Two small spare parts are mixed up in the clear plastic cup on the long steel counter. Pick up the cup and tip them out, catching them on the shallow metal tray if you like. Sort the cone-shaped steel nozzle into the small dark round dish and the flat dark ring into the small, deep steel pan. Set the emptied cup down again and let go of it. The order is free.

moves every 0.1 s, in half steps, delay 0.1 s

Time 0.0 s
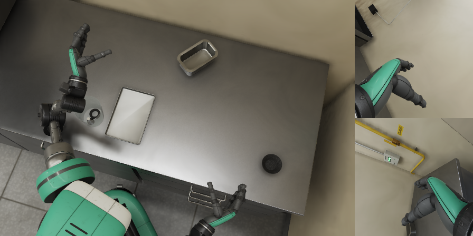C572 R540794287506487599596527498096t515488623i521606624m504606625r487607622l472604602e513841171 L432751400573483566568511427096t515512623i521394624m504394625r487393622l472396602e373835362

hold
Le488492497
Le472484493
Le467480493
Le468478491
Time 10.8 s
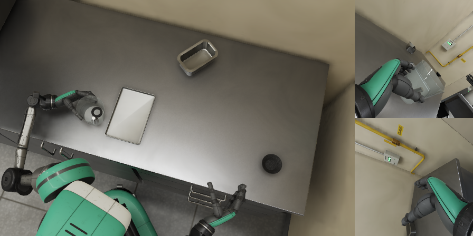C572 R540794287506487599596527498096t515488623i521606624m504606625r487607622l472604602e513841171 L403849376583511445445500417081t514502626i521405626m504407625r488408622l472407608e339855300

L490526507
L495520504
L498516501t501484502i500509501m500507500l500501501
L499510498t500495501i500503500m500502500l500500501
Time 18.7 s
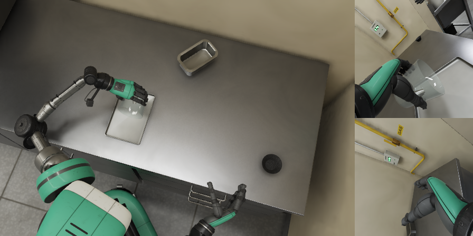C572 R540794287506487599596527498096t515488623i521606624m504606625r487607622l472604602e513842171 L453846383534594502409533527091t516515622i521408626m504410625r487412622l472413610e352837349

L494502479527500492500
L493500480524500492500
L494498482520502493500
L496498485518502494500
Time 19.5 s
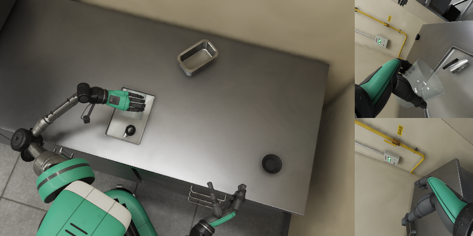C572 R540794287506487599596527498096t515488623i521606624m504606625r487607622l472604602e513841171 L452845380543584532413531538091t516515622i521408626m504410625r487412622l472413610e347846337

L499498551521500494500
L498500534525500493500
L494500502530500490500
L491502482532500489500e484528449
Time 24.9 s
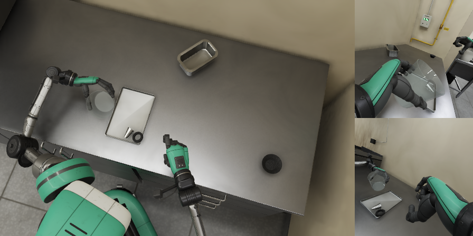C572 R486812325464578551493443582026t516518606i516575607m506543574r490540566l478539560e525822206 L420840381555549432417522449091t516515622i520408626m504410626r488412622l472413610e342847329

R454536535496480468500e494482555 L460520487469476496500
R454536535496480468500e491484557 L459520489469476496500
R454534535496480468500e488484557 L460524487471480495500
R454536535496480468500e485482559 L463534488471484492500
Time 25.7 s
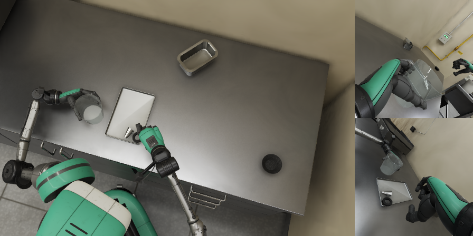C572 R468829340491592538446463576026t516518606i516575607m506543574r490540566l478539560e520815231 L406851376576514437436502423091t516515622i520408626m504410626r488412622l472413610e339855307

R455530534496480468500 L497520500497500500500t499489503i500506500m500507499r500501500
R454528532496482468500 L499510498t500499500i500500501m500500501r501500500
R454532532494482469500e458454554 Lt500501499i500499500m500499500r501499500l500499500
R454542532494484472500e455442549 Lt500501499i500498500m500498500r500498500l500498500
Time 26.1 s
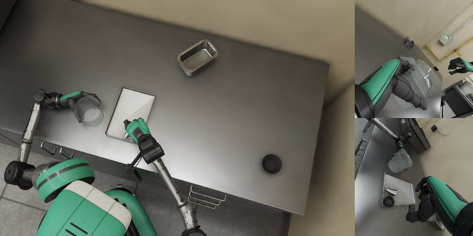C572 R459835347507594534428481567026t516518606i516575607m506543574r490540566l478539560e513811244 L405856376576511436436500423093t516517621i520408626m504410626r488412622l472413610e340856306

R457552530497488480500e459460541 Lt500501499i500498500m500498500r500497500l500497500
R465562524499494488500e468496534 Lt500502499i500497500m500498500r500497500l500497499
R476556518e481522522 Lt500506496i500488497m500487499r500489500l500492497
R484544512e491530512 Lt500510493i500482493m500482496r500481497l500484493
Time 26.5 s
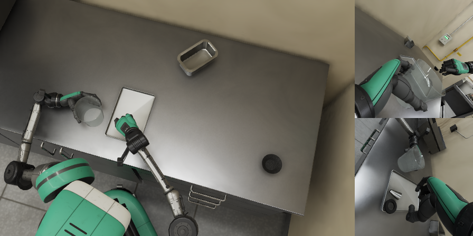C572 R451846353519593532421496561026t516518606i516575607m506543574r490540566l478539560e504803253 L404856376576511436436500423096t516519620i521404626m504407627r488409622l472411609e340856306

R489526506 Lt499510493i500484493m500480493r500478494l499475485
Lt497505496i500488493
Lt499500500m500491495r499490495
Lt500497502i500496498r499494497
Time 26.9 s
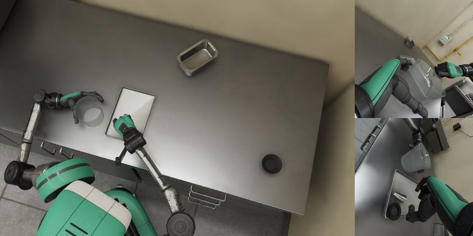C572 R448853355519593532421496561026t516518606i516575607m506543574r490540566l478539560e503807255 L405856376576511436436500423096t515530613i521386619m504386621r488387618l472390598e340856306

Lt501496502
R498506501500502497500t500501500i500499500 L492492506t501499501i500497499m500497498r500497497l500497497
R496520501500506493500t500503499i500496499m500500498r500500499l501500499 L477480520t500499500i500498498r500498498
R492532499499510488500t500501500i500499500m500500499r500499500l501500500 L461464535e490478533
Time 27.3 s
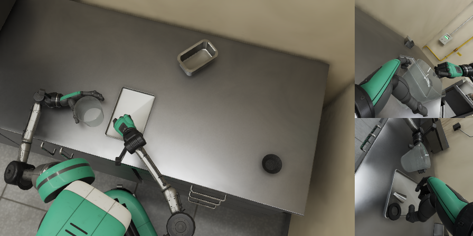C572 R448853355520593532421496561026t516518606i516575607m506543574r490540566l478539560e503807255 L404856377576511436436500423096t515526615i521382617m504381618r487381615l472387596e340856306

R489540498498514487500t500503500i500497500m500500499r500500499l500500499e485512514 L447452546e488470544
R492542499499512488500t500500501i500501501m500500501r500500501l500500501e487532512 L450436540506502501500e489466546
R494540499e493542508 L468418527515506504500t500501500
R497536500500502497500e497542502 L494404505523510507500
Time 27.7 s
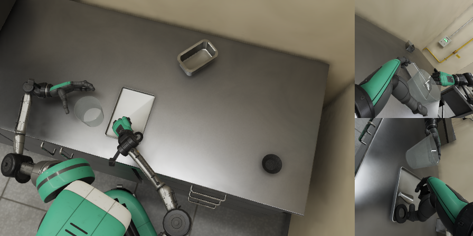C572 R447861355530591529426503568022t516521606i517572607m506543573r490540565l479539559e500810258 L394846385576512436436501424096t515526615i521380615m504380617r487379613l473387596e338850314

R500530500e499538498 L518400484528514511500
R500518500t501505500i500495500e499524498 L533402475533516510500
L539408473533516510500
R499504498i501495500 L539418473530516507500
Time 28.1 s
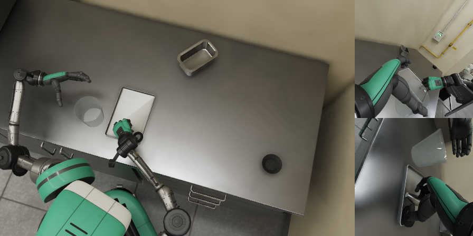C572 R447868355532591528427504568022t516521607i517573608m506543574r490540566l479539560e499817258 L396826383568531434428511431096t515526615i521380615m504379617r487379613l473387596e336843321

R500500500i501495500 L537432477525514506500
Rt500502500i501495500 L531450481519512505500
Ri500495500 L522464486515510504500
Rt500503500i500495500 L514478492508506501500
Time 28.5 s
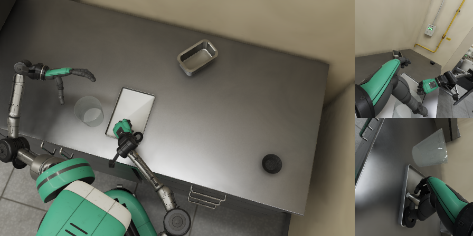C572 R447868355532591528427504568014t517526607i518566608m506543574r490540566l479539560e499817258 L404812379559547435421519442096t515526615i521380615m504379617r487379613l473387596e337839328

Rt500503500i500495500 Le498490504
Rt500504500i500499500 L502498499
Rt500501498i500498498r500500499l500500499
R502492499t501503498i501495497m500500498r500500497l500500498
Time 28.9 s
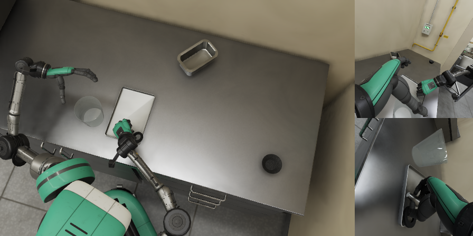C572 R446868355532591528427504568011t517527607i518563609m506543574r490540566l479539560e499817258 L405809378557550435419521445096t515526615i521380615m504379617r487379613l473387596e337837330

R502480499t501505497i502493496m500500497l501500497
R500462500i501493497m500500497r500500497
R499448498t500506497i501492497m500500497r500500497l501501497
R499446498m500500497r500500497
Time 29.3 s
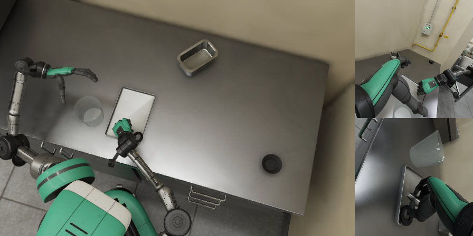C572 R447864355532591528427504568010t518528607i518563608m506543571r490540564l479539557e499816258 L406809378557550435419521445096t515526615i521380615m504379617r487379613l473387596e337837330

R500456500m500500497r500500497l501500498
R500472500m500500497r500500497l500500498
R500486500
Rm500500497r500501497l500500498
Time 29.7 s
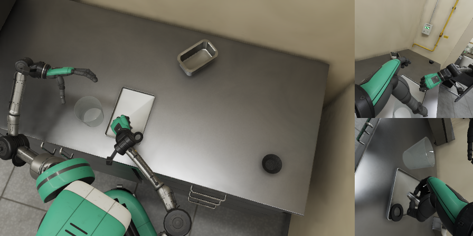C572 R447855355532590528427504568010t518528607i518564609m506544568r490540560l479539555e499812258 L405809378557550435419521445096t515526615i521380615m504379617r487379613l473387596e337837330

hold
Rt499505497m500500497l500501498
Li500500501m500501500
Rm500501498r499501499 Lt500497502i498504503m500517503r500508503l499499499
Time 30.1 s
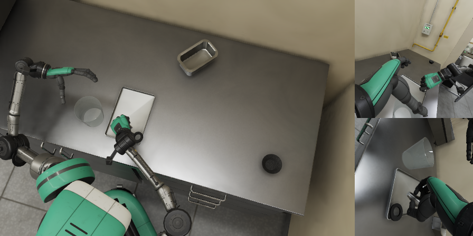C572 R447854355532591528427504568010t518528607i518564609m506544564r490541557l479540552e499812258 L405809378557550435419521445096t515526615i521380615m504380617r487379613l473387595e337837330

Lt501492505i497510506m501554493r500543503l500519510
Ri502491496m500501499l500501499 Lt500489507i495514508m502569472r501574479l504555506
Rr500501499 Lt500489506i496509505m502556458r502568454l507572479
Lt503492504i498509504m502526464l505552457
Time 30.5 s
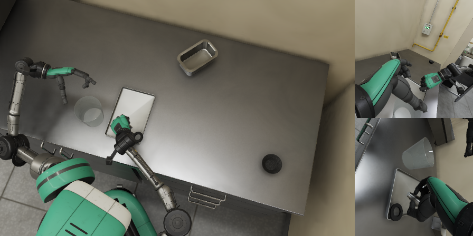C572 R447854355532591528427504568011t518529607i518564609m506545563r490542557l478541551e499812258 L405809378557550435419521445088t515518620i517390622m504442602r489439607l475424607e337837330

Lt500496502i499503501r501508473l502521462
Lr501501493l500501481
Lm500501498r501500498l501500493
R510496497501504502500 Lt499494502i500506501r500501496l501500495
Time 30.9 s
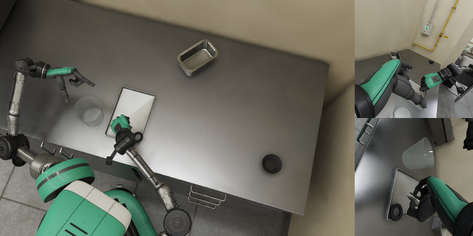C572 R447854355532591528427504568011t518529607i518563609m506545563r490542556l478542551e499812258 L405809378557550435419521445072t515513623i515397624m506456575r490459570l478460563e337837330

R530492493504512505500 Lt500489502i500512501r500500496
R556488488506520508500 Lt500486501i500512500
R576484485508528511500e545496456 Lt500488500
R588480481508532514500e547484449 L508492497506502501500i500507491
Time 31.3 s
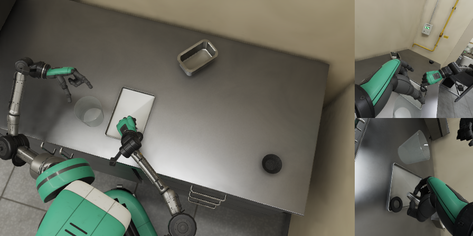C572 R455853353531591528435499576011t518529607i518563609m506545563r490542556l478542551e503812255 L405809378557550435419521445054t515502625i515410626m506457574r490460566l479461559e337837330

R593480480508534514500e546486445 L518480491511506502500t500497499
R593482480507534512500 L532470483516510505500t500500497i500504492
R594484479507534512500 L546462478522514506500t500496493i500503492
R594486479508534514500 L555464476525518506500t500493490i500503494
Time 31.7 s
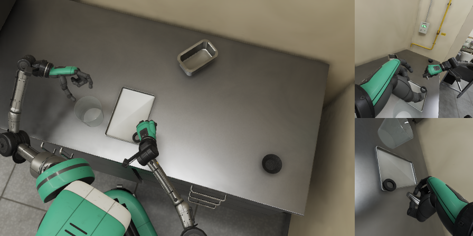C572 R474849349528592526456489589011t518529607i518563609m506545563r490542556l478542551e513810244 L410805375553557437416523451044t515496624i515416617m506457574r490460566l479461559e338835333

R593488480510534513500 L559470475525520503500t500497493
R593490480510534513500 L562480473525520503500t500496492
R593492480508534514500e521506454 L562490473524520502500t500498499i500502499
R593496480508534514500 L565502473524520502500t500495500i501505499m500500498r500500498l500500499
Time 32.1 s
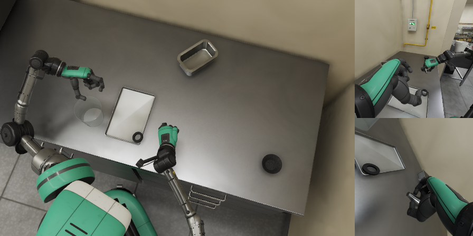C572 R494847344525593526481479596011t518529607i518563609m506545563r490542556l478542551e519813233 L423800370541570442409528469036t516489614i515419611m506457574r490460566l479461559e343830342

R593498480508534511500 L565512473524520502500t500499497i500499500m500499500r501500500l500501500
R594500479508536514500 L565524473523522500500t500498498i500501500m500500499r500500499
R594498479508536514500 L565534473522522499500t499501496i499497500m500500501r500500501l500500501e515484519
R593498480510534513500 L562544473522522499500e512484516
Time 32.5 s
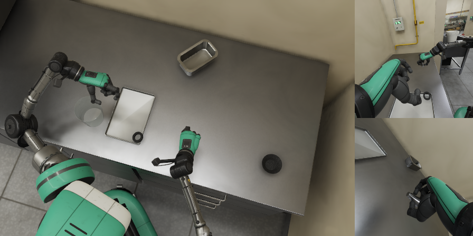C572 R514847340522594525509473596011t518529607i518563609m506545563r490542556l478542551e523816224 L436804365532580450405531489033t516486612i515421611m506456574r490460565l479461559e347826348

R593498480510534513500 L557552472523522497500t500501498e508488511
R593500480508534514500 L551560471523520497500
R593498480508534511500 L547566472523520497500
R591500478508534511500e504502485 L538572471523520497500
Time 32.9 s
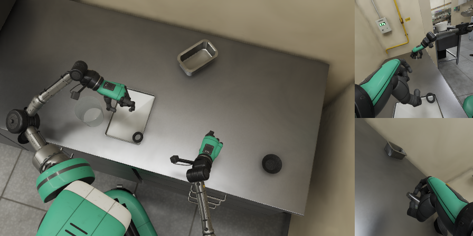C572 R534846336519595526535469588011t518529607i518563609m506545563r490542556l478542551e524818218 L448816360525588460405531510034t515487610i515419611m506457574r490460566l478461560e350824351

R591500478508534514500 L533574470523520497500
R591498478508534514500 L525576471525520496500
R591500478510534513500 L518578471526518498500
R593502480510536513500 L511578472524516499500
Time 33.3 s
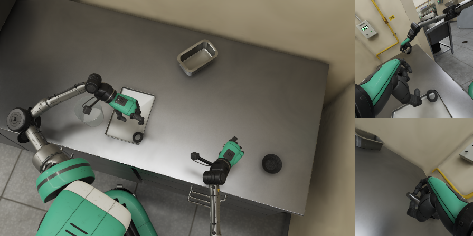C572 R553847331516595527559469575011t518529607i518563609m506545563r490542556l478542551e525819215 L455832354521594473409529529035t515487610i515419611m506457574r490460566l478461560e350824352

R593504480510536513500 L505578474523516500500
R591506478508534511500 L503574480517512499500
R591506478508534511500e498494517 L502570489510506500500
R591506478508534514500 L499558496
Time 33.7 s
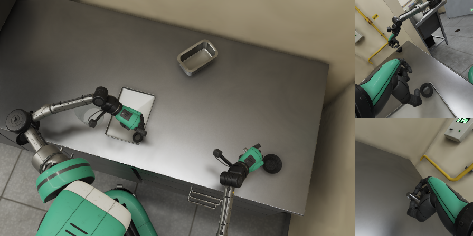C572 R573848327514594530578471555011t518529607i518563609m506545563r490542556l478542551e524821217 L456849350519597485412524542035t515487610i515419611m506457574r490460566l478461560e349825350

R590506479508534514500 L499544498
R584506481508532511500 L500526500e499512496
R574506484506528508500 L500510500
R559504488505522506500
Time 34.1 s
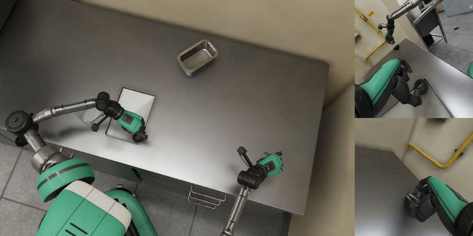C572 R592850322512594532592477533011t518529607i518563609m506545563r490542556l478542551e523819223 L456857350518597485412523542035t515487610i515419611m506457574r490460566l478461560e348827349

R540502493504516505500
R522500496504510502500e495488516
R509498498
hold
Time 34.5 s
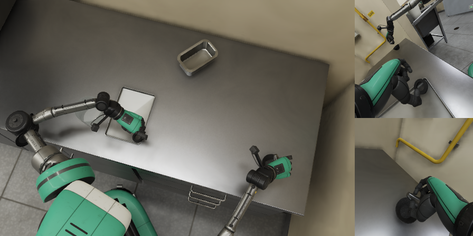C572 R600850321512593534595480523011t518529607i518563609m506545563r490542556l478542551e521817229 L456857350519597485412523542035t515487610i515419611m506457574r490460566l478461560e348827349

hold
hold
R500518497 L498508501499500498500
R501534494499498498500 L500516503
R501544494 L501520502498498497500
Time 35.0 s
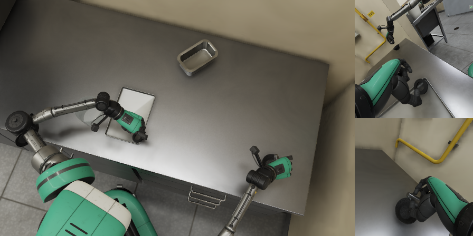C572 R600851321512593534595479523011t518529607i518563609m506545563r490542556l478542551e521818229 L456858350519597485413524542035t515487610i515419611m506457574r490460566l478461560e348828348

R500542497 L501520502
R500538500 L500518500499498498500
R500528500t500503499i501493496r500501500 L500514500499498498500
R500516500t500501500i500497499r500501500 L500508500
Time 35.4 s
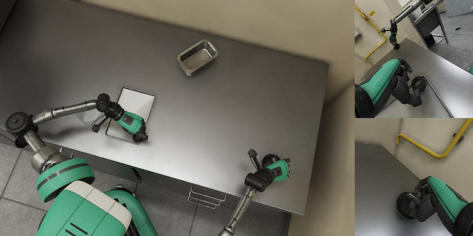C572 R600860320512593533595479524011t518529607i518563609m506545563r490542556l478542551e521822228 L457862350520597484412525541035t515487610i515419611m506457574r490460566l478461560e347828347

R500504500t500499500i500501500r500499500
Rt500499499i500502500r500499500 L500500500
Rt500497500i500503500
Rt500496501i500503500
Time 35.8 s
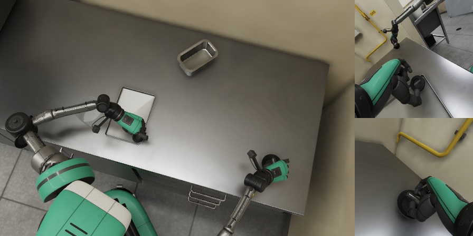C572 R600863320512593533595479524012t518528607i518564609m506545563r490542556l478542551e520823229 L457864350521596484412526540035t515487610i515419611m506457574r490460566l478461560e347829347

Rt500496500i500503500
Rt499497500
hold
hold
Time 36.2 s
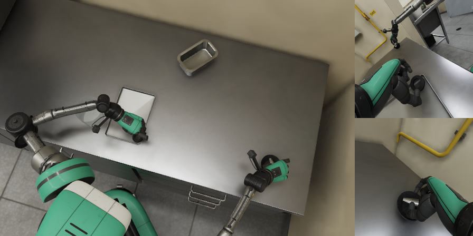C572 R600862320512593533595479524017t518524607i518568609m506545563r490542556l478542551e520823229 L457864350521596484412526540035t515487610i515419611m506457574r490460566l478461560e347829347

R499498498
R499482498
R499462498t499495500i499504500m500499502r500500502l500499501
R494442495500500500500t499494499i499507499m500499506r500500504l500499504
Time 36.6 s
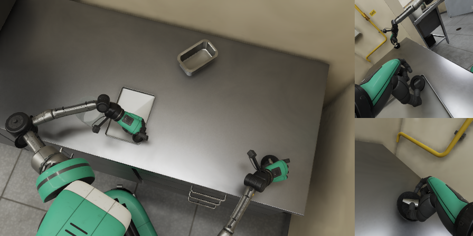C572 R600861320512593533595479524018t517524607i518568609m506545563r490542556l478542551e520822228 L457864350521596484412526540035t515487610i515419611m506457574r490460566l478461560e347829347

R487432490t500496499r500497504l500499503e511470479
R481416485t500499500i499503499m500500506r500499506l501499505e514464469
R475408477m500500506r500500504e514464462
R463410468m500500505r500500504l500500503e515470451
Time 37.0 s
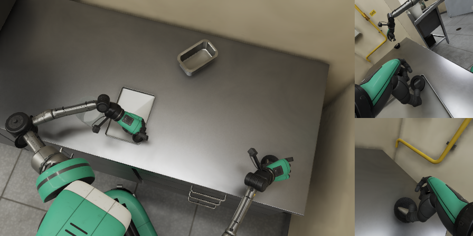C572 R597847318513593533595479524025t517519606i517574608m506544569r490540561l478540555e523817224 L457864350521596484412526540035t515487610i515419611m506457574r490460566l478461560e347829347

R453416461r500500502l500500502e514474442
R449436459r500500502l500500502e511482442
R453450461m500500501r500500502
R461468469
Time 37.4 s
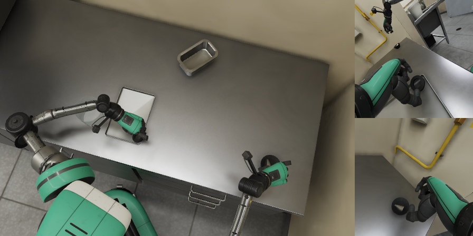C572 R588830311513593534595478523025t516519607i516574608m506544574r490540565l478540558e526811212 L457864350521596484412526540035t515487610i515419611m506457574r490460566l478461560e347829347

R473478478l501499501
R486490488
hold
hold
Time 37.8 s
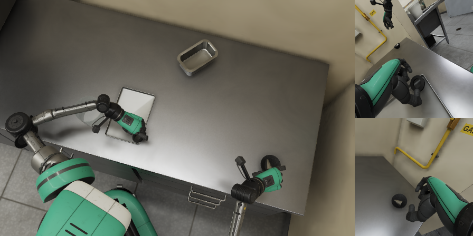C572 R582825306512593533595479524025t516519607i516574608m506544574r490540566l479539560e526810206 L457864350521596484412526540035t515487610i515419611m506457574r490460566l478461560e347829347

hold
hold
L499504498500500497500
L499508498
L500510500498500497500
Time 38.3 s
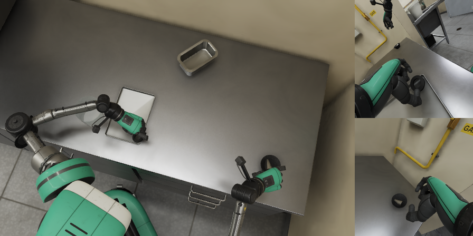C572 R582825306512594533595479524025t516519607i516574608m506544574r490540566l479539560e526810206 L457864350522596484412526540035t515487610i515419611m506457574r490460566l478461560e347829347

L500510500
L500510500
L500512500
L500512500
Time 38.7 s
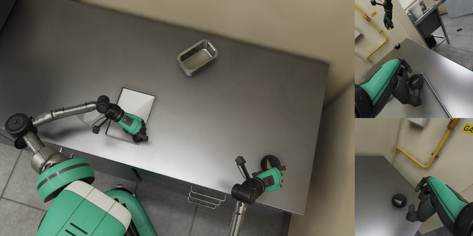C572 R582825306512594533595479524025t516519607i516574608m506544574r490540566l479539560e526810206 L457866350523596483413528540035t515487610i515419611m506457574r490460566l478461560e346830346

L500510500
L500498500
hold
Lt500501501
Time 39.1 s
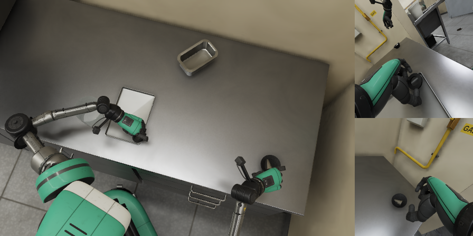C572 R582825305512593533595479524025t516519607i516574608m506544574r490540566l479539560e526810206 L457867350523596483413528540034t515486609i515419611m506457574r490460566l478461560e346830346

hold
hold
hold
L500504500t500499500i500501500
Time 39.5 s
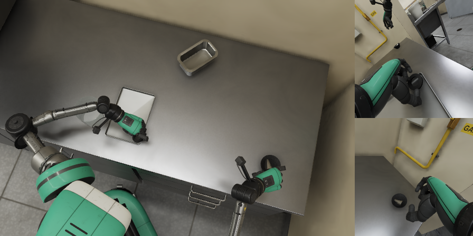C572 R582825306512594533595479524025t516519607i516574608m506544574r490540566l479539560e526810206 L457867350523596483413528540034t515487610i515419611m506457574r490460566l478461560e347830346

L500506500t500496500i500504500m500500498r500500498l501500498
L499506498t500495500i501505499m500500497r500500497l501500497
Lm500500497
L502504499m500500497r500500497l501500497
Lt501499500m500500497r500500497
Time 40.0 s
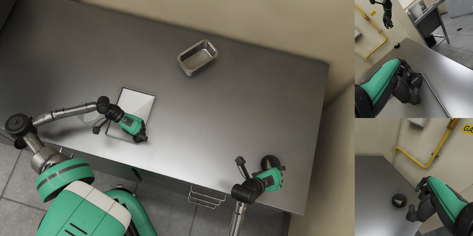C572 R582825306512594533595479524025t516519607i516574608m506544574r490540566l479539560e526810206 L457867350523596483413528540028t515483609i516424610m506456571r490460563l479461557e346830346

Lm500500497l500500498
Lm500500497r500500497l500500498
L500496500m500500497
L500486500m500500497r500499498l500499498
L500468500i500501499m500499498
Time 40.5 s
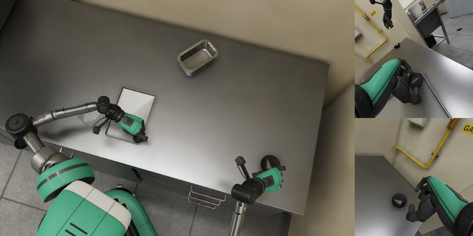C572 R582825306512594533595479524025t516519607i516574608m506544574r490540566l479539560e526810206 L457867350523596483413528540028t516482609i516424610m506456566r490460559l479461554e347830346

L497454500m500499498r500499499l500499499
L497448500t500502498i500498498m500500509r500500507l500501507
L500456500t500500497i500503499
L500478500i501506499
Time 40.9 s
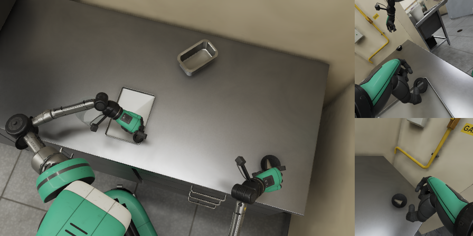C572 R582825306512594533595479524025t516519607i516574608m506544574r490540566l479539560e526810206 L457857350523596483413528540028t516483609i516424608m506456569r491460562l479461556e347830346

L500494500t501498499i501505500
Lt501495500i501505500
Lt501495500i501505500
Li500505500
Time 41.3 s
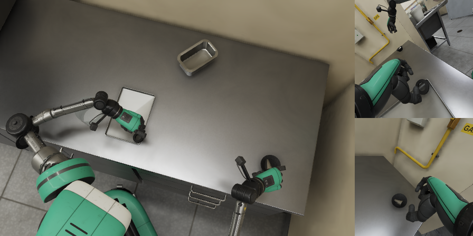C572 R582825306512594533595479524025t516519607i516574608m506544574r490540566l479539560e526810206 L457856350523596483413528540022t517480607i517430608m506456574r490459566l479461560e347830347

Li500505500
Lt500497500i500505500
Lt500496500i501505500
Lt501495500i501505500
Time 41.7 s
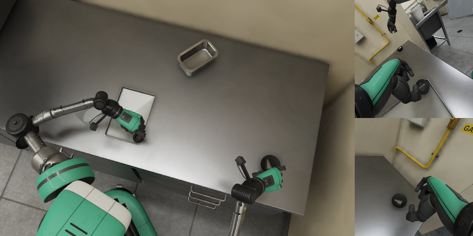C572 R582825306512594533595479524025t516519607i516574608m506544574r490540566l479539560e526810206 L457856350523596483413528540015t517476607i518436608m506456574r490459566l479461560e347830347

Lt501495500i501505500
Lt500496500i500505500
Lt500496500i500505500
Lt500496500i500506500
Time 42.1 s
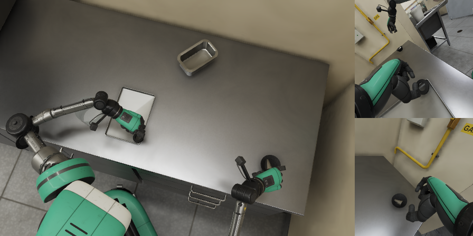C572 R582825306512594533595479524025t516519607i516574608m506544574r490540566l479539560e526810206 L457856350523596483413528540006t517470607i518442608m506456574r490459566l479461560e347830347

Lt500496499i501506499
Lt500496499
Lt500496499
Lt500501500i499492500
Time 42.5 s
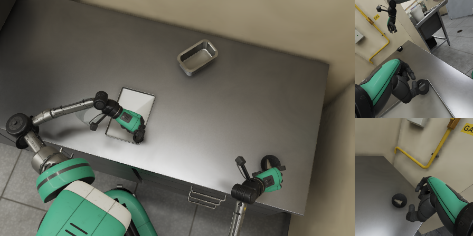C572 R582825306512594533595479524025t516519607i516574608m506544574r490540566l479539560e526810206 L457856350523596483413528540000t517465606i519448608m506456574r490459566l479461560e347830347

L499500498500502500500t500507501i498486500
L499502498502504499500t499513501i498483500
L500504500504508499500t499516501i498482500
L500504500504510499500t497516505i497483505
